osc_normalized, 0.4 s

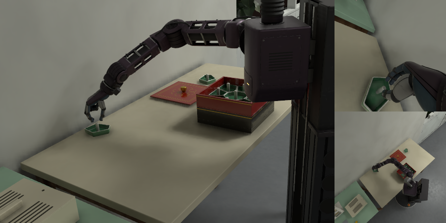R 653 -243 60, 5 0 -100, 100 8 5, 19, tips 12 23 105, 20 56 106, 6 55 106, -8 34 55, -18 33 50. Base. Camera 342 1156 673, 2 -92 -40, -100 1 -8

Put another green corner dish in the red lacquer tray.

[-0.005, -0.001, -0.131, 0.000, 0.000, 0.000, 0.52, 0.000, 0.000, 0.000, 0.000, 0.000, 0.000, 0.000, 0.000, 0.000, 0.000, 0.000, 0.000, 0.000, 0.000, 0.000, 0.000, 0.000, 0.000]
